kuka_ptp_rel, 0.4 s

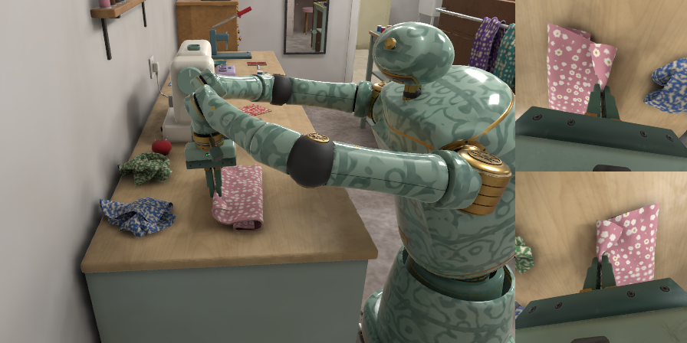R joints 118 19 -77 71 141 -134 14, 660 -115 193, -6 1 -100, -100 2 6, 5. L joints 126 6 -91 60 143 -121 4, 662 35 193, -6 1 -100, 100 -3 -6, 5. Torso joints 67. Base. Camera 622 902 686, -6 -89 -46, -100 7 0

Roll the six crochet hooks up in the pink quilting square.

R: PTP_REL {A1 -2.81, A2 0.10, A3 0.36, A4 0.34, A5 -2.97, A6 1.69, A7 -1.39}
R: GRIP(4.3)
L: PTP_REL {A1 -2.54, A2 0.36, A3 0.05, A4 1.18, A5 -3.38, A6 2.41, A7 -0.80}
L: GRIP(4.2)
